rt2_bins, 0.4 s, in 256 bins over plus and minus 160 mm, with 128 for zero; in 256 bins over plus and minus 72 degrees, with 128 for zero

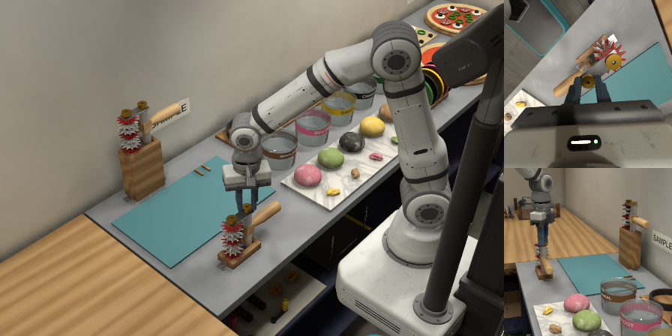R 401 259 150, -1 0 -100, 58 82 0, 24. Base. Camera -379 1094 1190, 53 -58 -63, -74 -68 0

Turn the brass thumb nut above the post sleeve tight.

0 128 128 128 127 128 43 220 128 128 128
